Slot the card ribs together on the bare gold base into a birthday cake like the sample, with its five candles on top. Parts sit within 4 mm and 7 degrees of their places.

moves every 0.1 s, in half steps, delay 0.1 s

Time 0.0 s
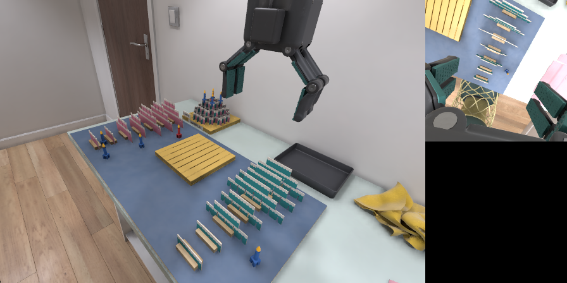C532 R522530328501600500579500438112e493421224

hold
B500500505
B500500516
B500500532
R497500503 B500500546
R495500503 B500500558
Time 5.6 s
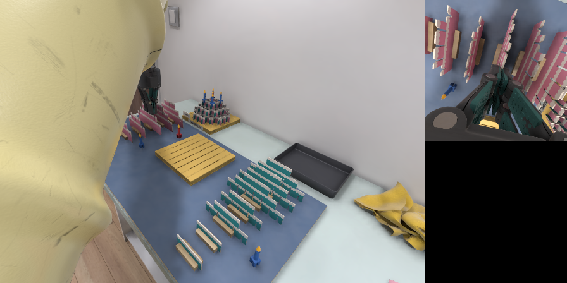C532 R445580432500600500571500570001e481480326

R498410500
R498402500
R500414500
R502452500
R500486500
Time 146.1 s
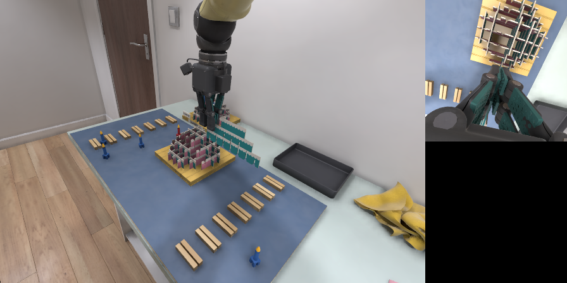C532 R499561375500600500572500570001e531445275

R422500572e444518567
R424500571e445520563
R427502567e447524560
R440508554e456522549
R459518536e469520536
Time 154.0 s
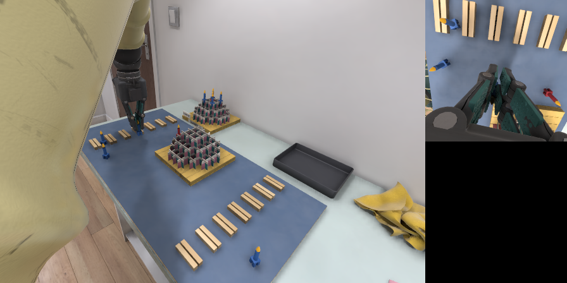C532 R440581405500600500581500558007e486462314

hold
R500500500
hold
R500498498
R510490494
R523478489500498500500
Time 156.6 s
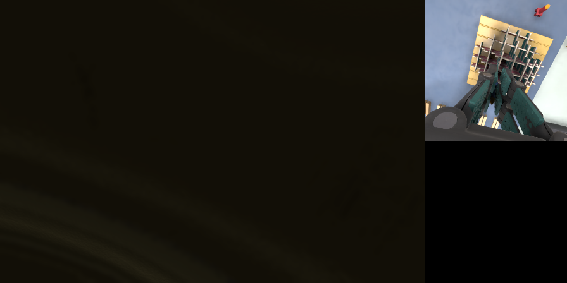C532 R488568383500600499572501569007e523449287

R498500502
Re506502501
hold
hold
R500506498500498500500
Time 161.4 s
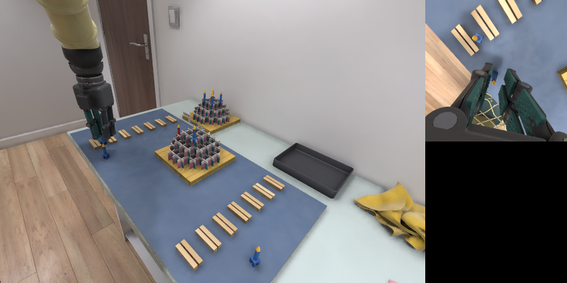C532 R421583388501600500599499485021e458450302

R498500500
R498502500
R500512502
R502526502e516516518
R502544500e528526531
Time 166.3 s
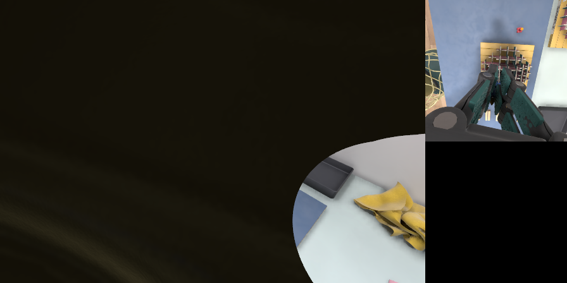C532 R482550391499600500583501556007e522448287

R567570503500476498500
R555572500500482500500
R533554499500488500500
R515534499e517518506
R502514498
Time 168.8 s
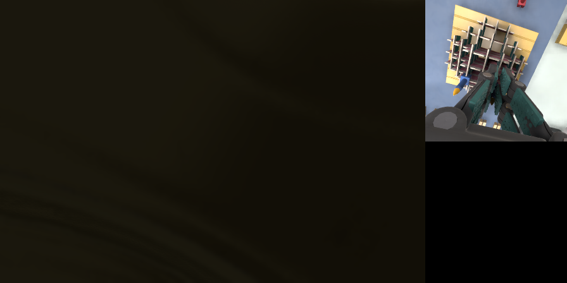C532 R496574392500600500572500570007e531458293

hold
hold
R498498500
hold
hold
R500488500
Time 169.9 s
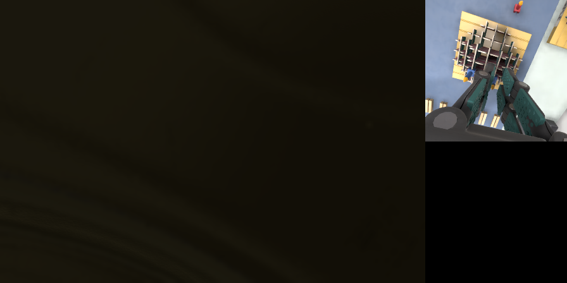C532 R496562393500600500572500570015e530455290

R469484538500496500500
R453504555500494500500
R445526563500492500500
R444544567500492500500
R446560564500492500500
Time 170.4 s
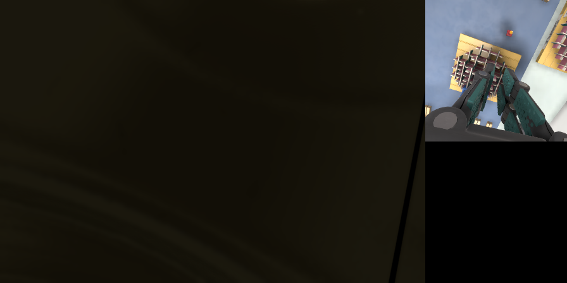C532 R485562405500600500568500573021e523458298

R447568560502494500500
R448568558502494500500
R451566554502494500500
R462554543502494500500e473550545
R475536527
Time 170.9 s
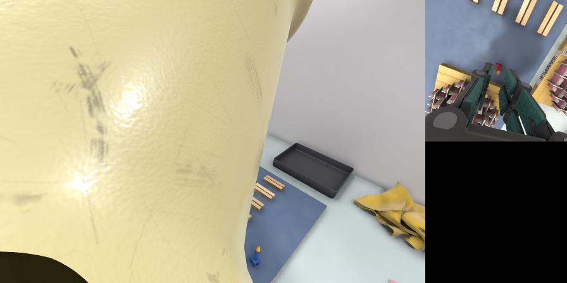C532 R471580421500600499563501578021e510474317

R489516512
hold
hold
hold
hold
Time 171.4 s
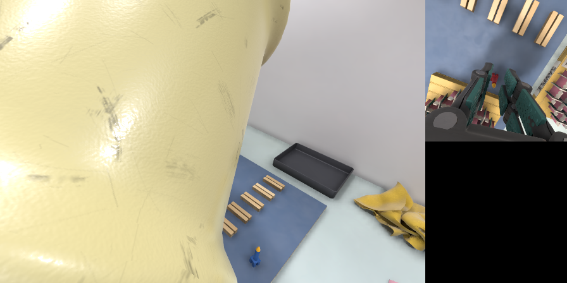C532 R469583424500600500562500578021e508478321

hold
R502510500
R504526499
R502546498
R500554498
R500544498
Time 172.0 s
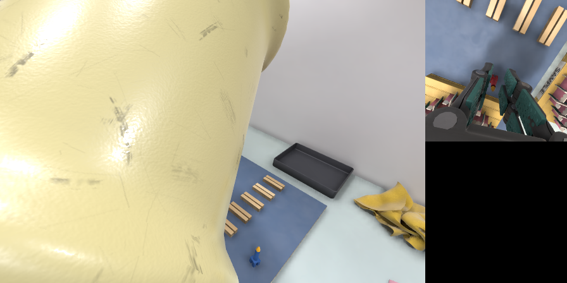C532 R469589424500600500562500578021e508480322

R500524500
R500506500
R498500500
R498500500500500500478
hold
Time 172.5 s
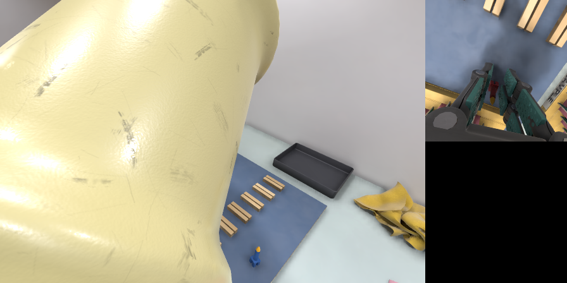C532 R469595424500600500562500578021e507483324

hold
hold
R500496500
R500484500
R500470500
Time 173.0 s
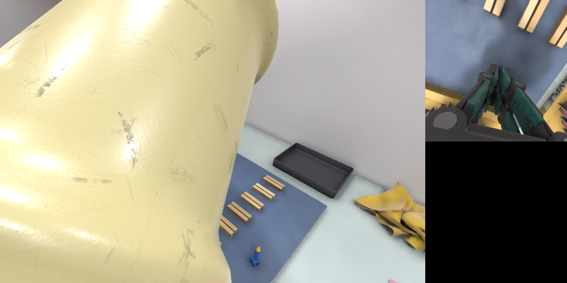C532 R469595424500600500562500578007e507483324

R498452500e505482487
R498438500
R500446500
R500462500
R500482500
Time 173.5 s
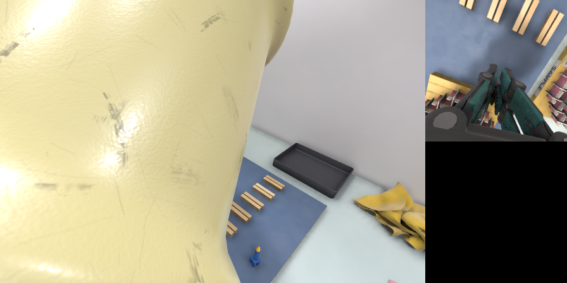C532 R469582424500600500562500578007e508478320

hold
hold
R505486489
R514472474500502500500
R527452453500506500500
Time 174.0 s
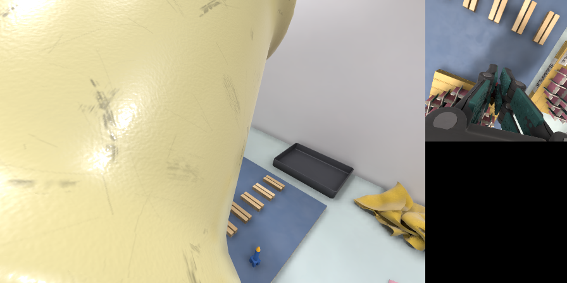C532 R470578422500600500563500578007e509474317

R537440439500508500500
R542444425500508500500e546440433
R545458418498510500500e549446429
R547478419498510500500e546456435
R544494424498510500500
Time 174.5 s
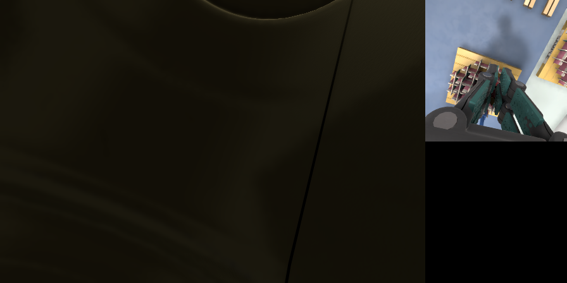C532 R480566405500600501568499573007e519460302

R531510444
R521518464498504500500
R512516484
hold
hold
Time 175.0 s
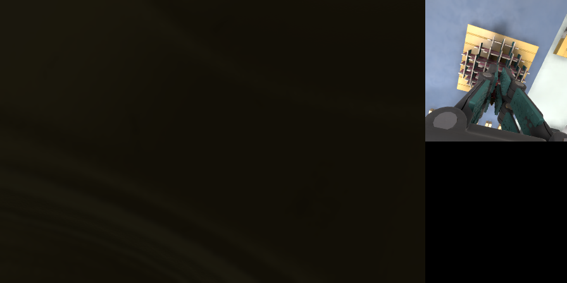C532 R488568392500600500572500569007e526455293

hold
hold
R498500500
R496500499
hold
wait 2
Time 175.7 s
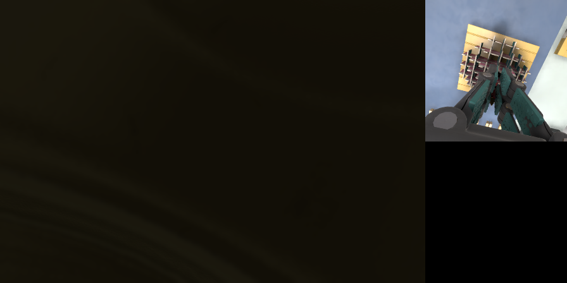C532 R487568392500600500572500569007e525455293

R500506500
R500514500500498500500
R500516500
R500514500
R498514500
R498516500
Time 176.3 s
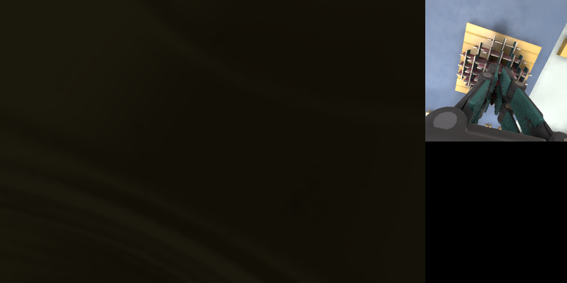C532 R487572392500600500571500570007e526456294

R500514500
R500510500
hold
hold
hold
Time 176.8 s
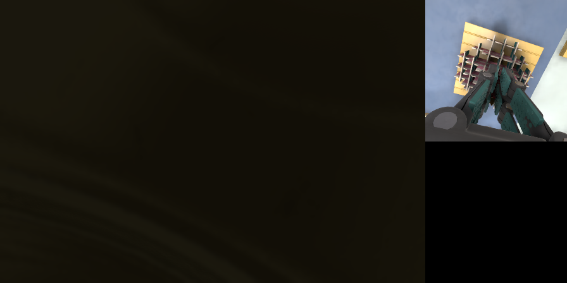C532 R487574392500600500571500570007e525457295

R500506500500500502515
R500506500500500502508
R500506500500500500500
hold
hold
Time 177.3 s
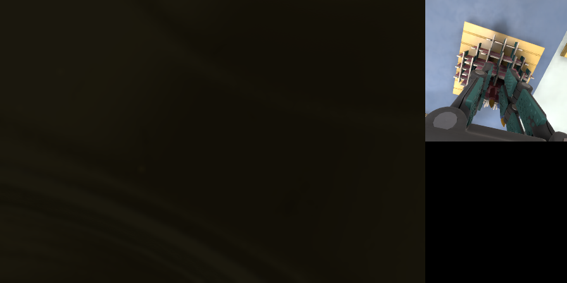C532 R487575392500600500571500570022e525458296

hold
hold
hold
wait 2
R500486500
R498468500
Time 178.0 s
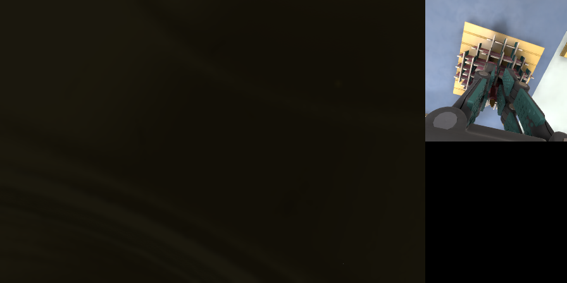C532 R487575392500600500571500570015e525457296

R498442500
R498426502e504478474
R485432503500498500500
R468452505500494500506
R438476510500490500500
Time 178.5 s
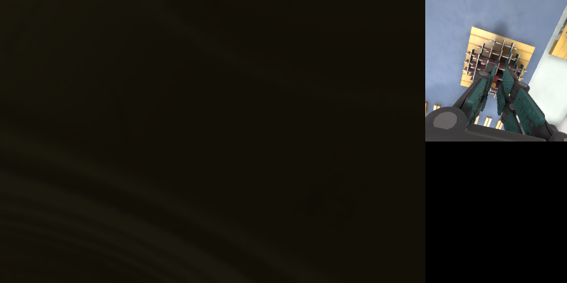C532 R486560392500600500571500570015e525453291

R413492513498488500500
R400500514498486500500
R396500517500484500500e449508535
R394498515502484500500e449512534
R396500515502484500500
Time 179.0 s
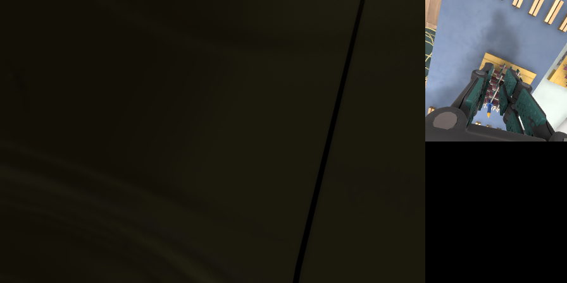C532 R463557396500600499562500579021e512452297

R392502516500484502500
R392508516500484502500
R398526516500484500500
R402544515502486500500e443532544
R409560512502486502500
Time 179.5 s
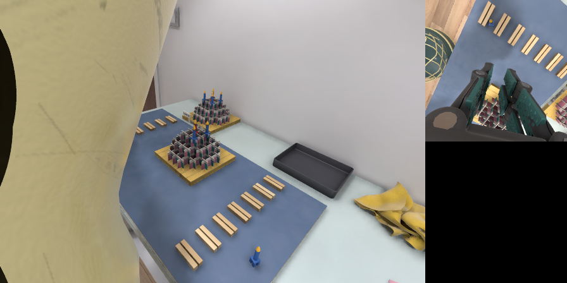C532 R434559400501600499549500587021e494457307

R418572510500486502500
R421574513502488500500
R424570511502490500500
R439556507502492500500
R460538505502494502500
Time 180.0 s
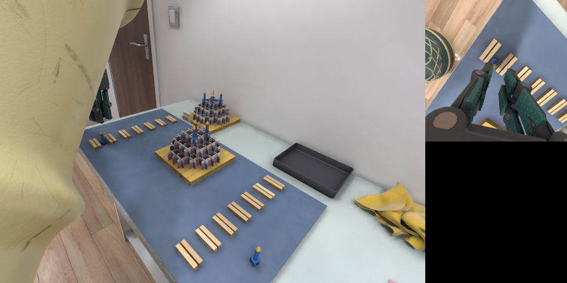C532 R410578403501600499538500592021e478469319

R483516502
R496504501
R500500500
hold
hold
hold
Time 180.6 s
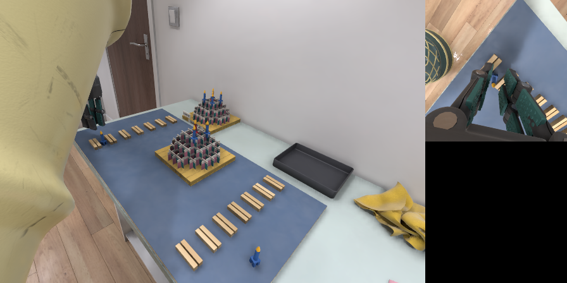C532 R405583404500600500536500593021e475472322

R502498500
R504498499
hold
hold
hold
R500512500
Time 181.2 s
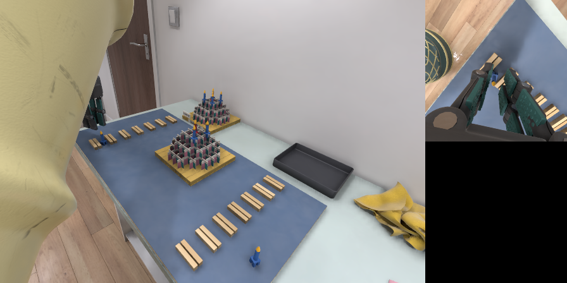C532 R405583404500600500536500593021e475472322

R500528500
R500546500
R498554500e496528518
R498544500e496524516
R500524500e496512507
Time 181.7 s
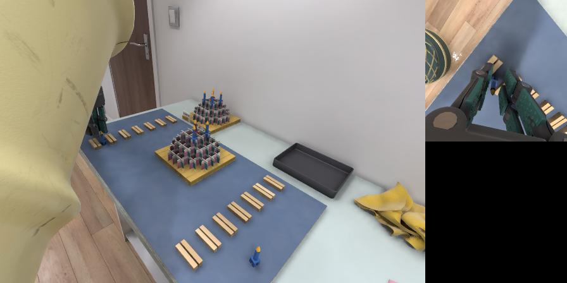C532 R405592404500600500536500593021e474476324

R500508498e497504503
Re500502502
hold
R500500500500500500478
hold
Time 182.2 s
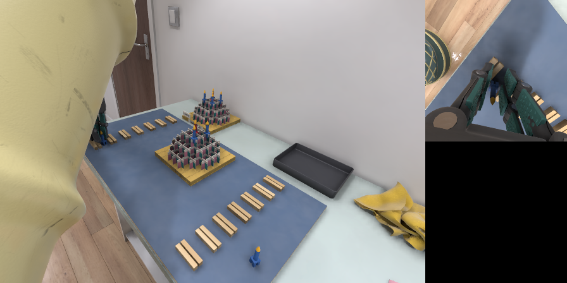C532 R405595404500600500536500593021e474478325

hold
hold
R500496500
R500486500
R500470500
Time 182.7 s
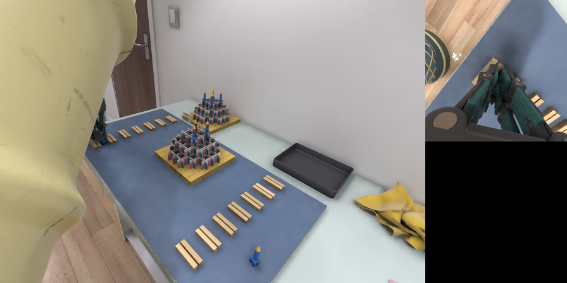C532 R405595404500600500536500593007e474478325

R500452500
R500438500
R500446500
R500462500
R500480502
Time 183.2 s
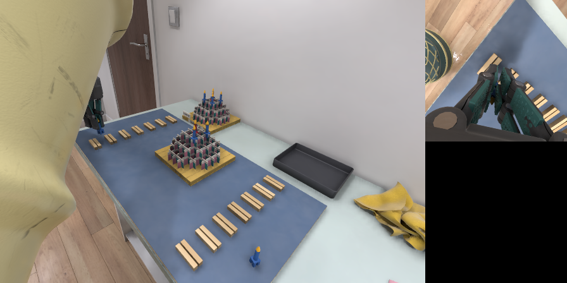C532 R405583404500600500536500593007e475472322

hold
hold
hold
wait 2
R498500498
hold
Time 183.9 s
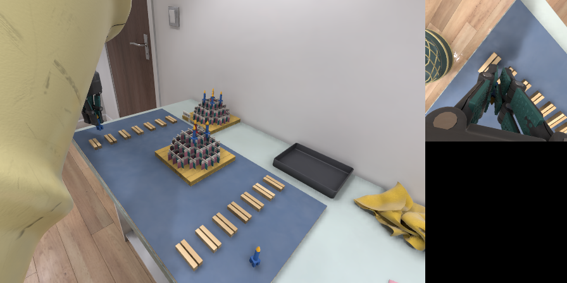C532 R405580404500600500536500593007e475471321

hold
R500500500
hold
R502498500
R515486497500502500500
R532470495500504500500e528482486
R556450490500510500500e545468475
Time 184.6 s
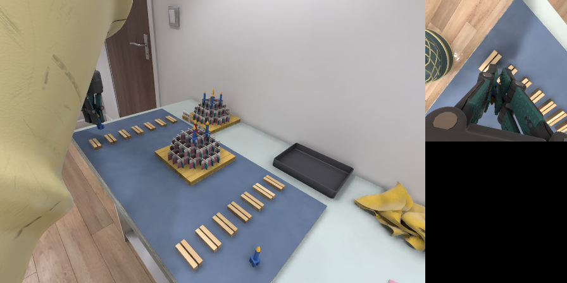C532 R407578404500600500537500593007e476470320

R575440486500514500500e553458465
R588446485498516500500e560458460
R596460483498516500500e562464461
R602478484498516498500e564472463
R604494483498518498500
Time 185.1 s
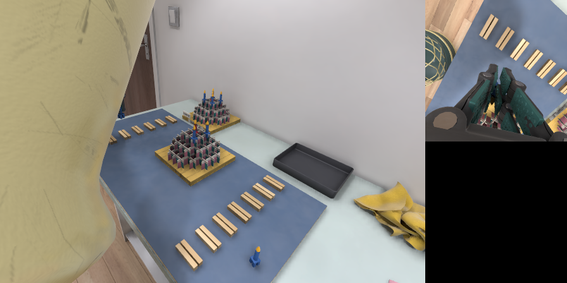C532 R430565400499600500549500587007e491459311

R604500483500518500500
R604500483500518500500
R607498481498520498500
R605498481498518498500e559490466
R599500482500516500500
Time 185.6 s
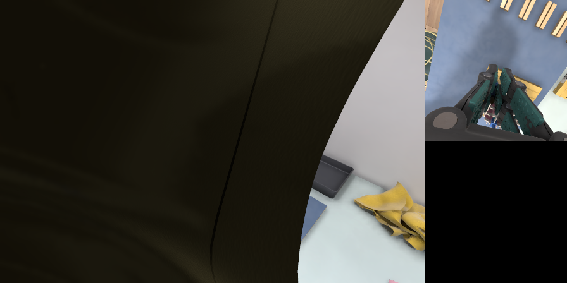C532 R460565395500600500564500577007e508454301

R593504486500516500500
R568512489498512498500
R539518492498508498500
R519514496
hold
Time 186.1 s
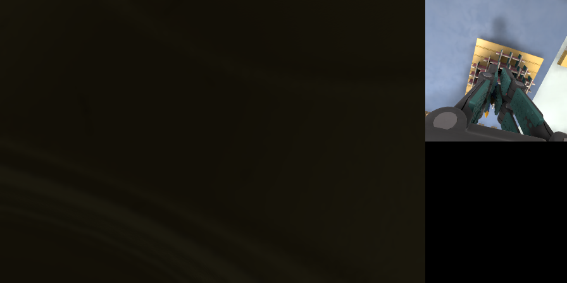C532 R479568392500600500572500569007e520454295

R500500500
hold
hold
R498500500
hold
R496500501
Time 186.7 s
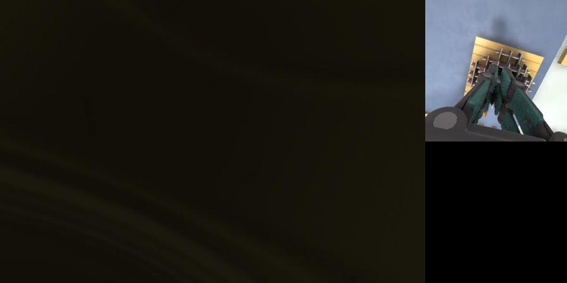C532 R479568392500600500572500569007e520454295

hold
hold
hold
R500504500
R500512502500498500500
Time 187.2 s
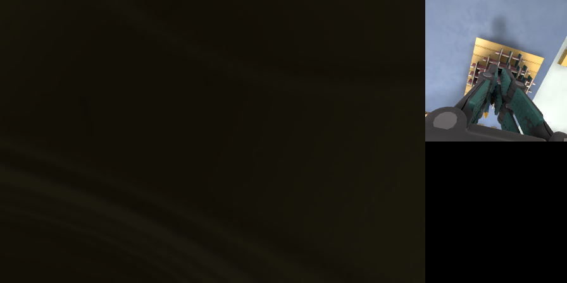C532 R479568392500600500572500569007e520454295

R500514502
R500512500
R498512498
R498516500
R500516500
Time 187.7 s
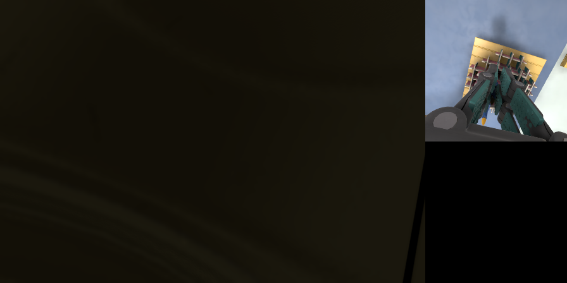C532 R478572392500600500571500570007e520455297

R500510500
hold
hold
R500502500
hold
R500502500500500500514
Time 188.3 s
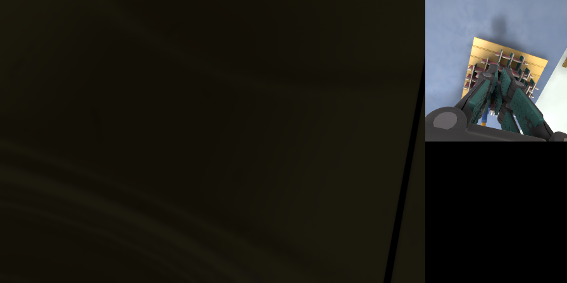C532 R479574393500600500571500570007e519456298

R500502500500500500508
hold
hold
hold
hold
R498486500
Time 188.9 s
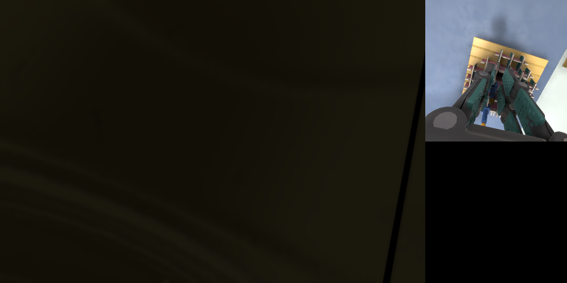C532 R479574393500600500571500570015e519456298

R498468500e509492488
R500446500
R502434498
R507442487
R514462473500504500506
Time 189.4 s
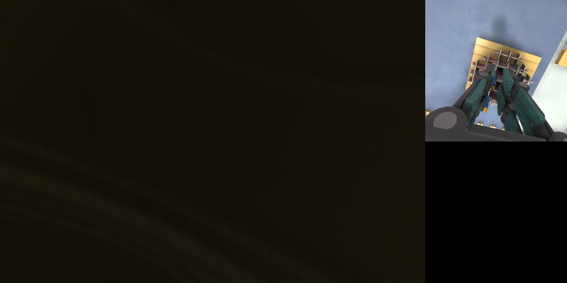C532 R479564392500600500571500570015e520452294

R529482447500508500500
R540496425500508500500
R547498410500510500500
R550498407498512500500e543474422
R550498407498512500500
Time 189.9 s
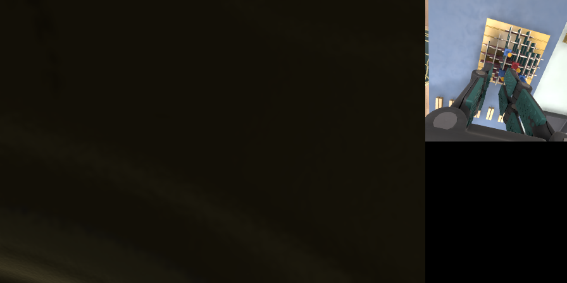C532 R488559376500600501576500565021e527444278

R550500407498512500500
R550498407498512500500
R550498405498510500500
R552500405498512500500e537490410
R552504407498512500500e537494410
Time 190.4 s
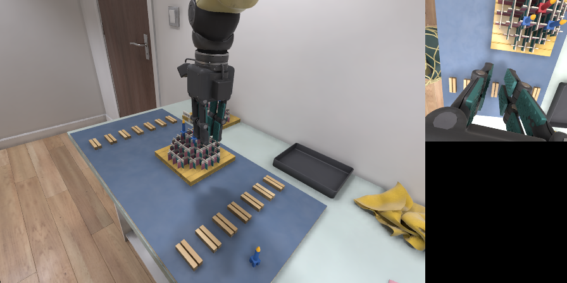C532 R502558350500600500583500556021e538438254

R549518411498510500500e528496422
R545534412498510500500e523498434
R543552418498510498500e521502452
R542566425498510498500
R539572429498510500500
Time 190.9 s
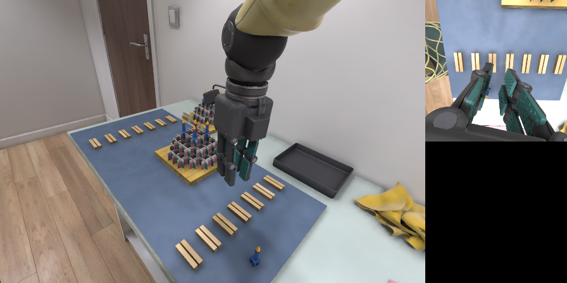C532 R515566326500600501588500547021e547438234

R536568430498508500500
R529552445500506500500
R519534463500504498500
R508518481498502498500e500500500
hold
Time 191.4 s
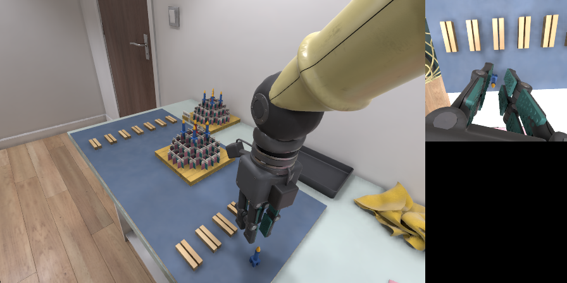C532 R524582310499600501591500541021e550439229

R498500502
hold
hold
R500498500
R502498500
